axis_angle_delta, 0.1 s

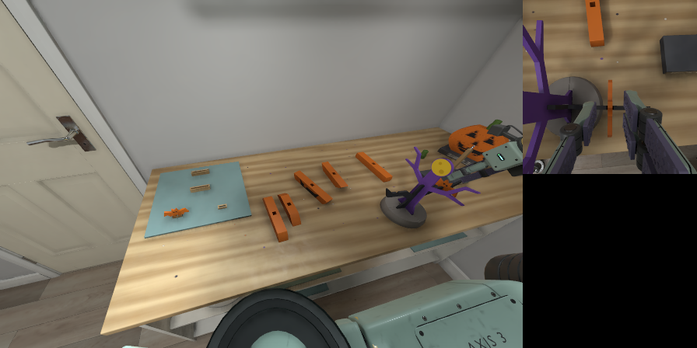R 741 -492 186, 38 13 -92, 36 -93 1, 29. Base. Head 12 43. Camera 237 18 549, 71 16 -68, 21 -98 0

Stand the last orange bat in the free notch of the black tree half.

position: -0.2 1.1 5.3; rotation: -0.09 0.44 0.89 1.1; gripper: 3.0
base: 0.0 0.0 0.0
head: 0.2 0.0
